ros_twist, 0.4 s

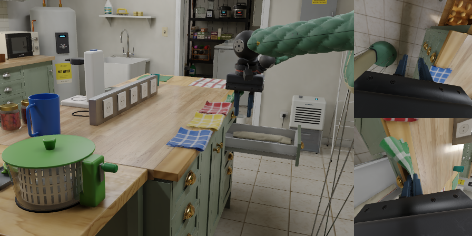R 679 -391 1011, 67 2 -74, 74 2 67, 4. L 509 574 1110, 0 0 -100, 100 0 0, 28. Base. Camera 348 1647 1400, 32 -90 -28, -94 -34 2

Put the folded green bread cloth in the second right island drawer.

right_twist: {linear: {x: -0.028, y: -0.023, z: 0.087}, angular: {x: -0.01, y: 0.29, z: 0.00}}
right_gripper: {position: 0.000}
left_twist: {linear: {x: 0.000, y: 0.000, z: 0.000}, angular: {x: 0.00, y: 0.00, z: 0.00}}
left_gripper: {position: 0.028}
cmd_vel: {linear: {x: 0.000, y: 0.000}, angular: {z: 0.000}}
